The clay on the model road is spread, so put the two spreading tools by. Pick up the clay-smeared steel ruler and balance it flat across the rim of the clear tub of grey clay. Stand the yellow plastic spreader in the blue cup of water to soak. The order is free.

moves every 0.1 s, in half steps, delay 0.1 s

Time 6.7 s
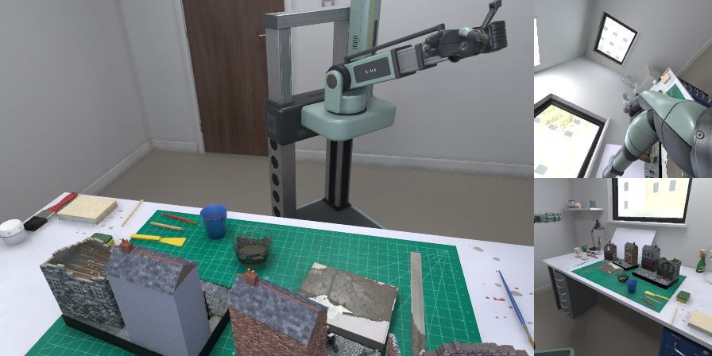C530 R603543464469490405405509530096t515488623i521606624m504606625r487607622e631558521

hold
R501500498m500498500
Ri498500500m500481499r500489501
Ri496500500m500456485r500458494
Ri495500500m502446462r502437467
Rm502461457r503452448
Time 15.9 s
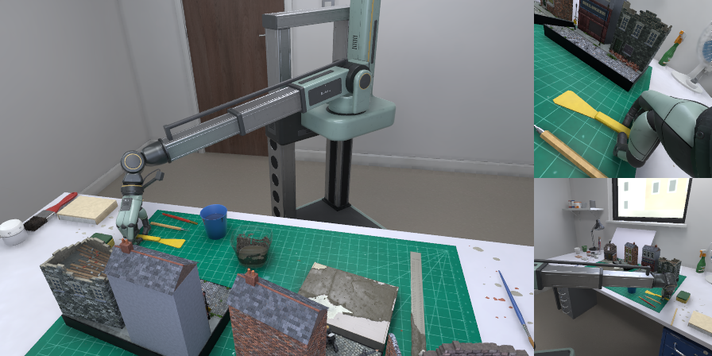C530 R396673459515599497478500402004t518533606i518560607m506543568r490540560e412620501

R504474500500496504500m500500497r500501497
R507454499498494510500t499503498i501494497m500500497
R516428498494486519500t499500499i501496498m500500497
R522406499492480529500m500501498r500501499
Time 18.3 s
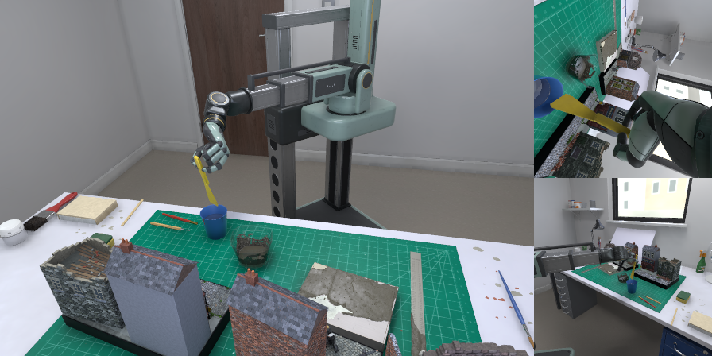C530 R447613454440541432575501434005t518532606i519559608m506545563r490543556e475590521

hold
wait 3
R501500498
hold
hold
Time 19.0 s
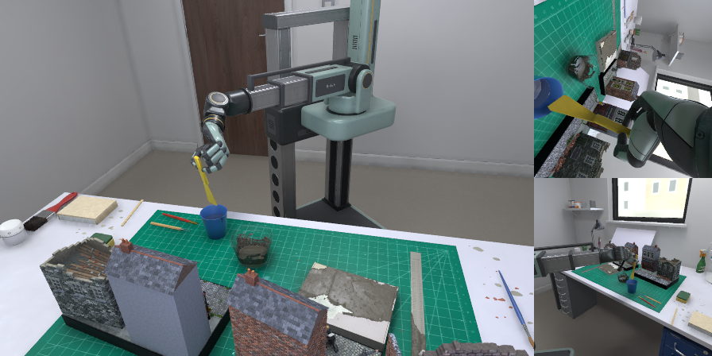C530 R447613454440541431575500434005t517532606i519559608m506545564r490543556e475590521

hold
R501508498
R501520498503500499500
R497540497506500496500
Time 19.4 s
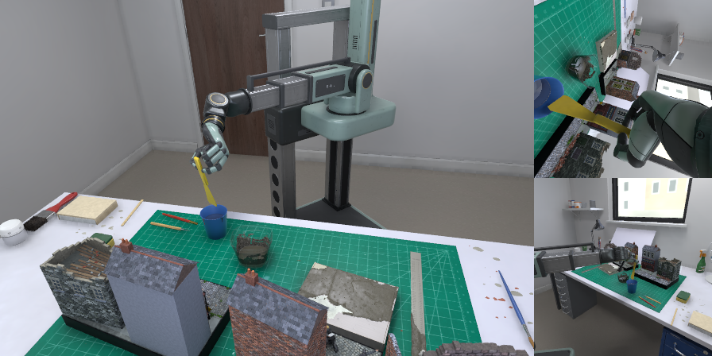C530 R447614454440541431575500434005t517532606i519559608m506545564r490543556e475590521

R496556494508500492500
R494570493510500491500
R495572491511500489500
R493568491514500488500
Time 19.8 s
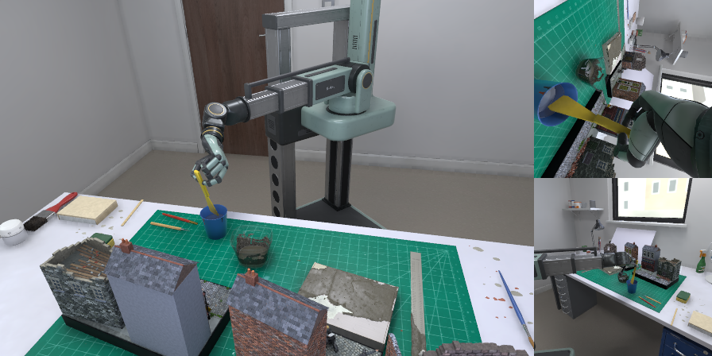C530 R446626453442548434575500434005t517532606i519559608m506545564r490543556e473598519

R490562487516500487500
R488554486517500486500
R489546485517500486500
R492534488514500488500
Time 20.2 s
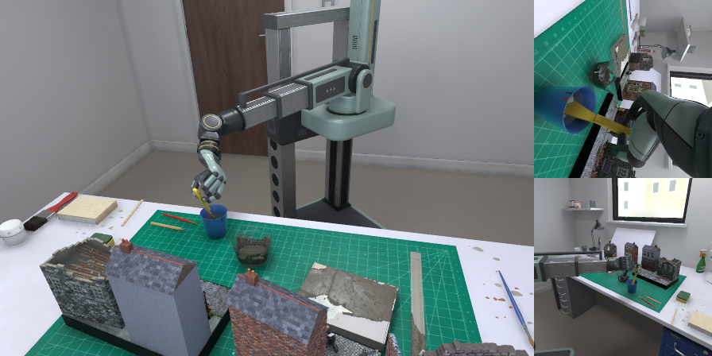C530 R444637451447559439575500434005t517532606i519559608m506545564r490543556e468603514

R495526491510500491500
R496518494507500494500
R500510496
R501504498503500499500
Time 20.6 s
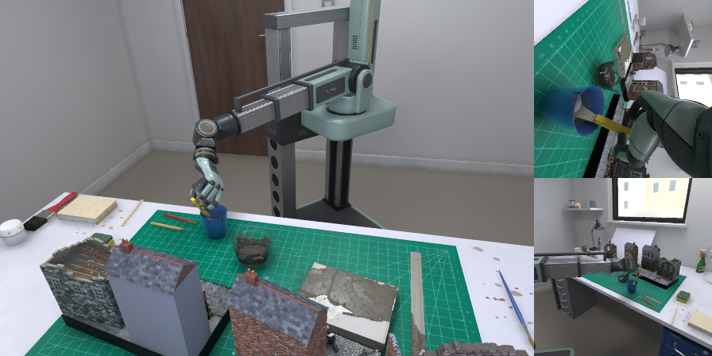C530 R443641450449564442575500434005t517532606i519559608m506545564r490543556e465604511

hold
hold
hold
Ri500498499
Rt500499500i500499500
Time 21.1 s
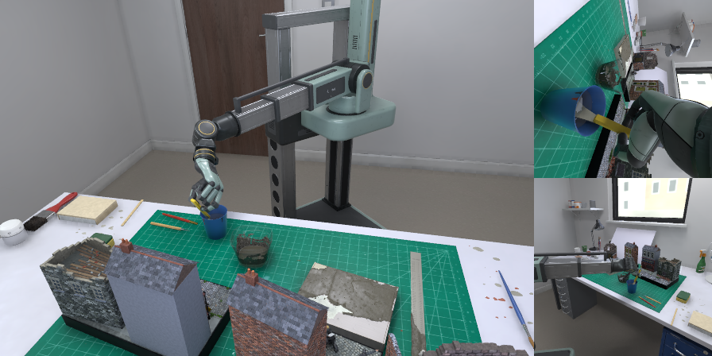C530 R443641450449564442575500434005t517532606i518559608m506545564r490543556e466604511

Ri500501500
Rt500499500
Rt500499500i500501500
Rt500498500i500502500
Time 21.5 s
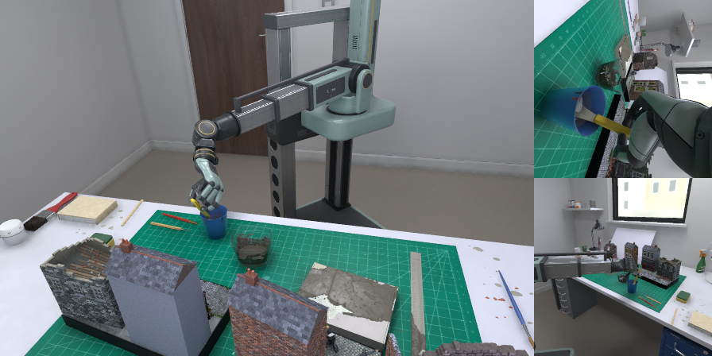C530 R443641450449564442575500434007t517531606i518561608m506545564r490543556e466604511

Rt500495500i500505500
Rt500492502i499509500m500499505r500498504
Rt499492501i498510500m500500506r500499505
Rt499496500m500500506r500499505
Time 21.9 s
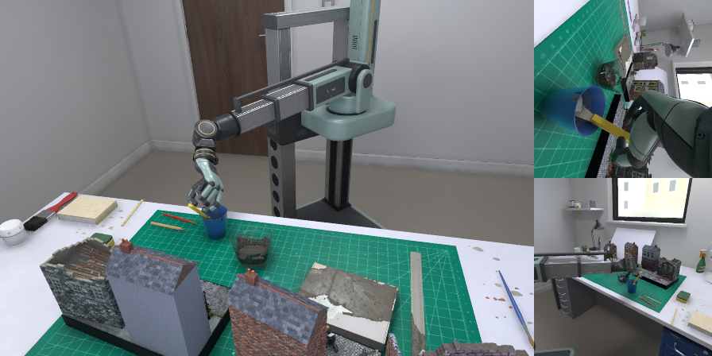C530 R443641450449564442575500434017t517524607i518568608m506544567r490542559e466604511

Rm500500505r500499505
Rm500499504r500499504
R504496500r500499503
R507488505
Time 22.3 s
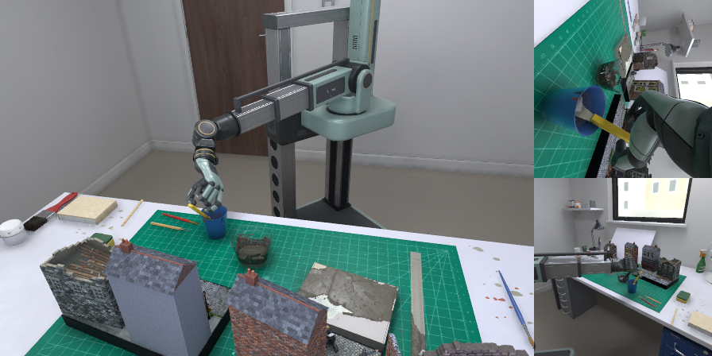C530 R443641450449564442575500434022t516521606i516573608m506543573r490541565e466604511

R515478511500502500500m500500501
R523466517499502497500
R539458515496508494500
R556458507492516488500
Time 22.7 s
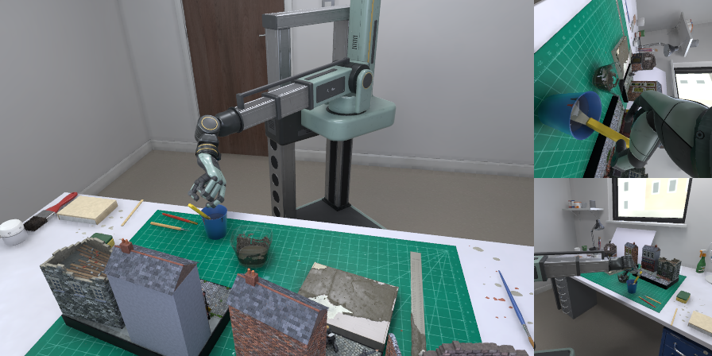C530 R446637452449565443574499433022t516521606i516573608m506543574r490540566e469601514

R576466491489526480500
R591478471483536473500
R599486457479544467500
R604494449476550464500
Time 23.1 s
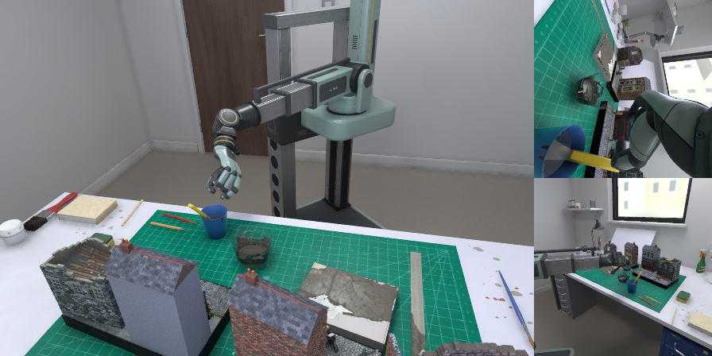C530 R461632449448567447558482420022t516521606i516573608m506543574r490540566e486599514

R608496446477552462500
R611498445478552460500
R603498448479548463500
R589498455479542467500
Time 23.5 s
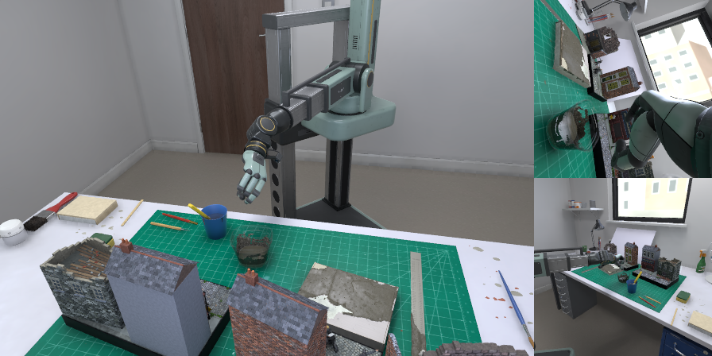C530 R479632440449573455524462411022t516521606i516573608m506543574r490540566e509602508

R577500461481538472500
R571502465483534473500
R567506466484532476500
R564508467484530476500
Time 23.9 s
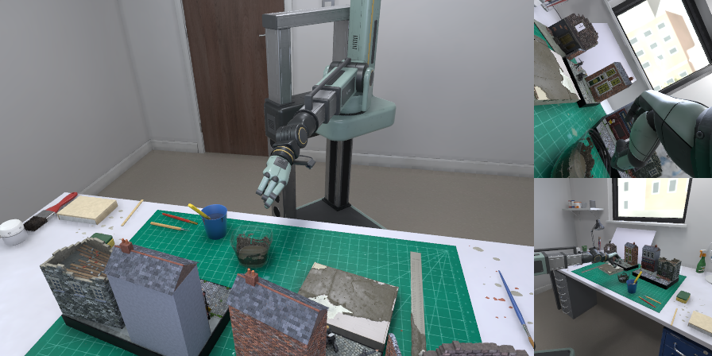C530 R492633434452577458497451413022t516521606i516573608m506543574r490540566e525604503

R562508468486530477500
R567512466485534474500
R573514462484538471500
R582518457478544469500
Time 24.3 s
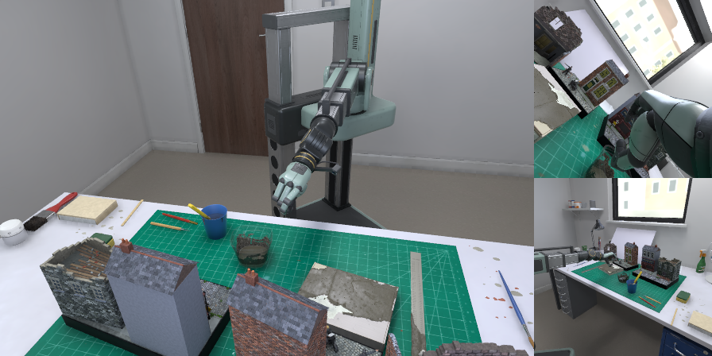C530 R504636428457581460473446421022t516521606i516573608m506543574r490540566e539606496

R588520453477548466500
R595522451474550463500
R597524450475552461500
R599526451476552459500
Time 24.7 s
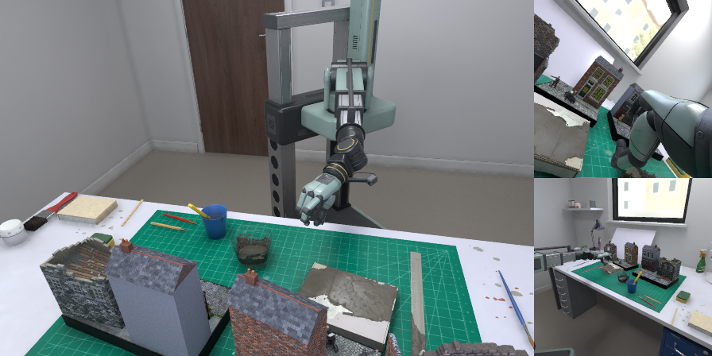C530 R519639421462583460444445438022t516521606i516573608m506543574r490540566e552609487

R600526449478552460500
R600526449478552460500
R600526449478552460500
R599528451478550460500
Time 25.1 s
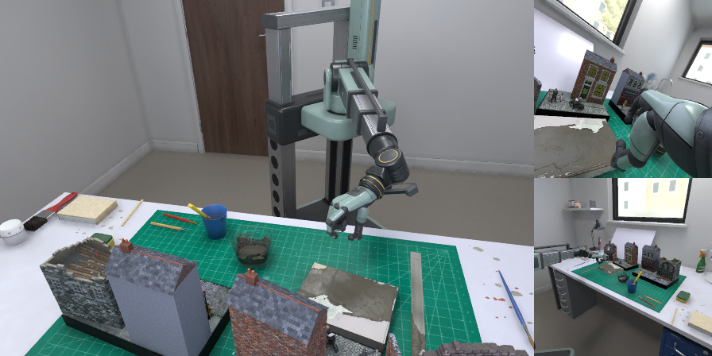C530 R539645411471586459414458473022t516521606i516573608m506543574r490540566e575611468

R597530452479548463500
R591534454480544465500
R589538455483542469500
R585540458484538471500
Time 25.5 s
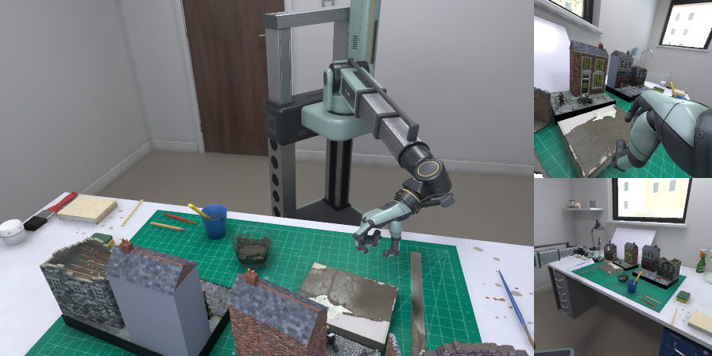C530 R556651403478586455403476503022t516521606i516573608m506543574r490540566e591612453

R583542459486534472500
R577540461487530475500
R569538466488528477500
R557530472490522483500
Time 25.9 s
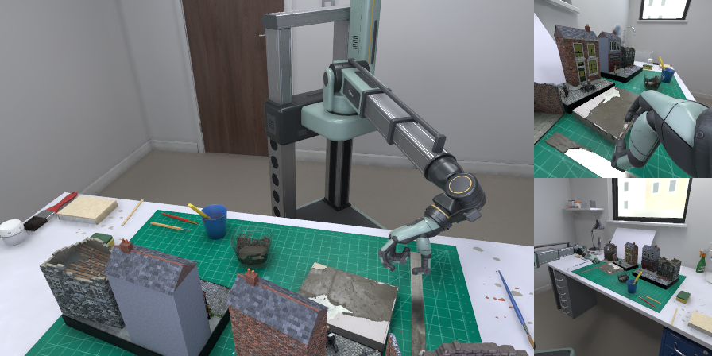C530 R570658396482585451403493524022t516521606i516573608m506543574r490540566e602616442

R541522481493516486500
R524512489497510492500
hold
hold
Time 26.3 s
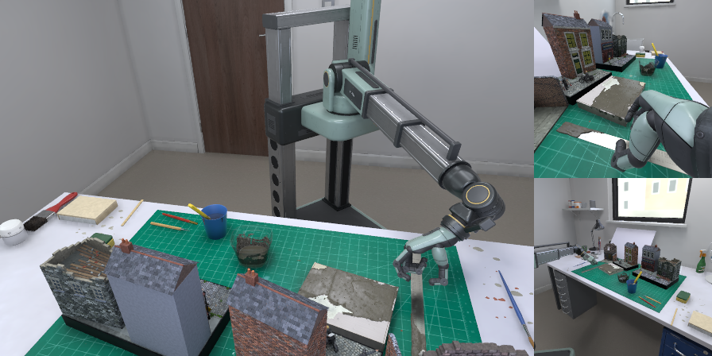C530 R576661394483585450405500532022t516521606i516573608m506543574r490540566e607617437

hold
hold
hold
R498500499
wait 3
R500510500498500499500
R499522502
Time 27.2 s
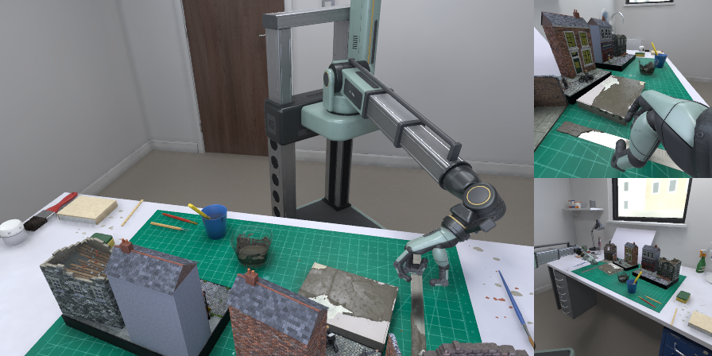C530 R575661394483585450405500532022t516521606i516573608m506543574r490540566e606617437

R499538502
R499546502
R500546500
R500540500
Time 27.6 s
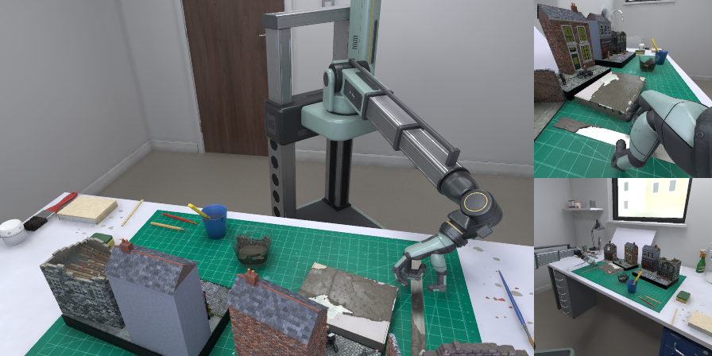C530 R575668394483585449405500532022t516521606i516573608m506543574r490540566e606624438

R503528499
R508518497500502500500
R518508494500504500500
R526506489501506498500
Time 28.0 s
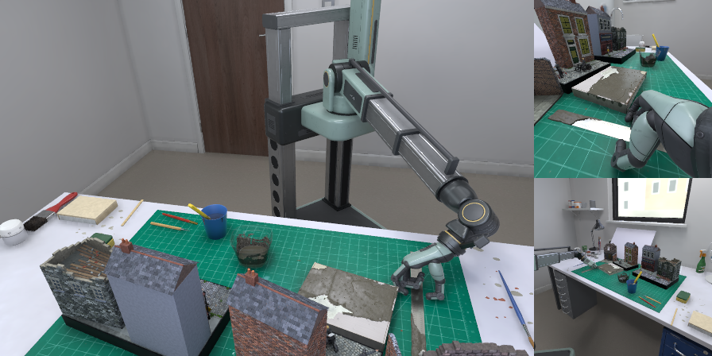C530 R575672394483584449405500532021t517522606i517573607m506543574r490540566e606627438

R525506482501506498500
R517506475500506500500t500498501
R503506468500504500500
R492506462t499498501
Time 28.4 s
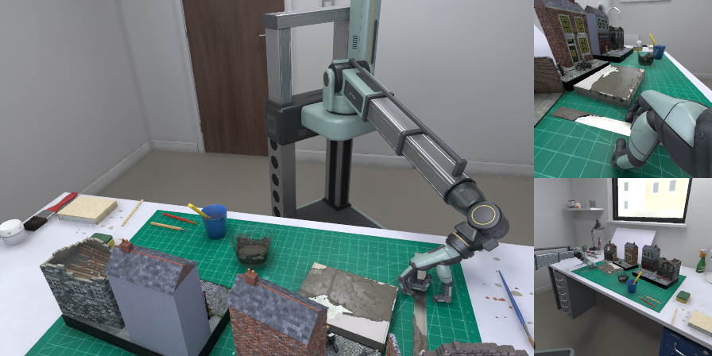C530 R579672392481585450406500535021t517522606i517573607m506543574r490540566e610627434

R486506466
R487506470r500500501
hold
Ri500501502
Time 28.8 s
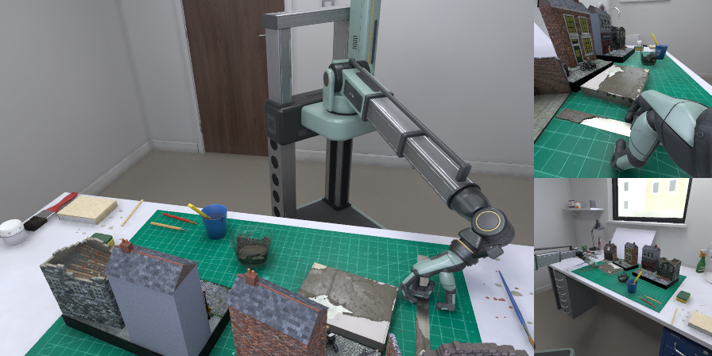C530 R578672387481585450407501536022t517521606i517572607m506543574r490540566e609627429

R498506495t499499501
hold
Rt499499501
Rt500501501i500499501
Rt500505500i500495500r500500499
hold
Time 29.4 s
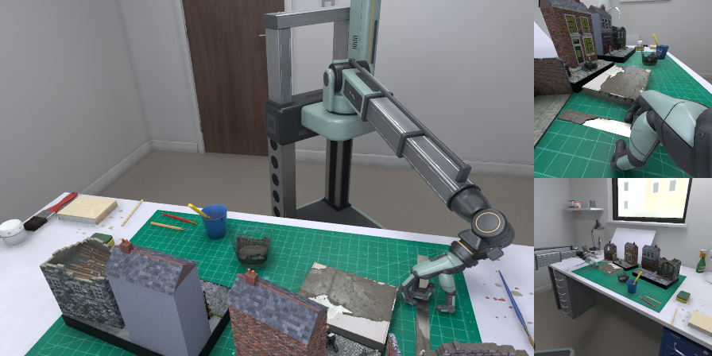C530 R577672386481585450407501536021t517521606i517571608m506543574r490540567e609627428

Ri500495500
Rt500503500i501496500
Ri501496501
Rt500503501i500496501
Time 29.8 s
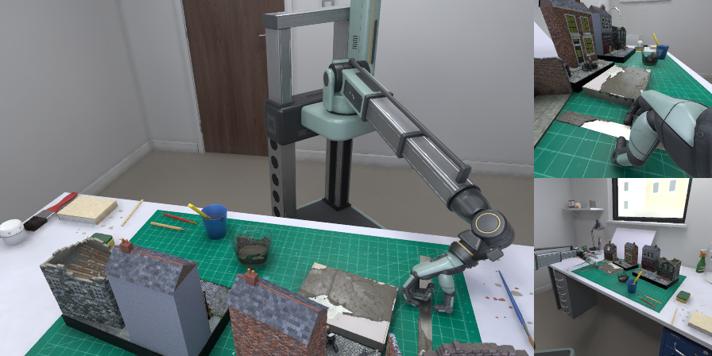C530 R577672385481585450407500536013t518526606i518565607m506543574r490540566e609627427

Rt500503501i500496501
Rt499499500i499500500
Rt499502499i500498499m500500499
Rt500504498i501495498m500500497r500500497
Rt500506498i501494498
Rm500500497r500500497
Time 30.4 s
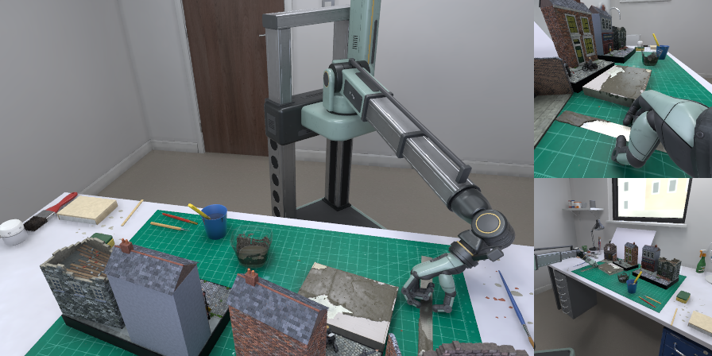C530 R577672385481585450407500536011t518528606i518564608m506543572r490540563e609627427

Rm500500497r500500497
Rm500500497
R501502498m500500497r500500497
R501498498
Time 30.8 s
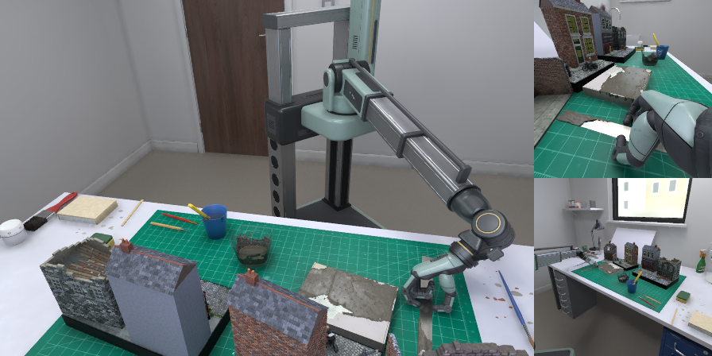C530 R577672385481585450407500536011t518528607i518564608m506543569r490540561e609627427

R500492500498500499500m500500497r500501497
R500482504496500500500
R502468510493500501500t499503498i501494497m500500497r500501498
R500458515489500504500t499501499i501496498m500501498r500501499
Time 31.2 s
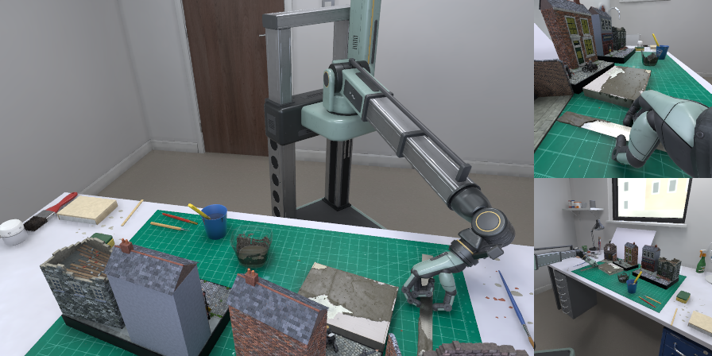C530 R577670386481584449407501536011t518528607i518565608m506544565r490541557e609625429

R491452522489498504500t499500499i500496498m500501500r500501500
R474450530489496506500t499501499r500501501
R452450540491492505500t499502498i500495498
R434454548494490504500t500503498i501495498
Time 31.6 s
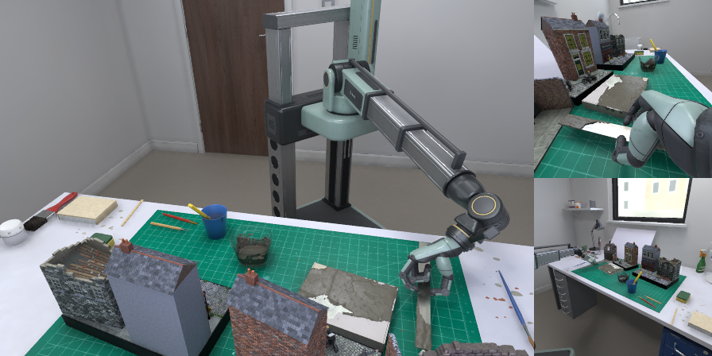C530 R574661391480580443406500534012t517527607i518564608m506544565r490542557e606620437

R421458553497488501500t500504498m500500499r500500499
R411460555498486499500i501494497
R407462556500486500500t499505498i501493497m500501498r500501499
R405462555499486502500
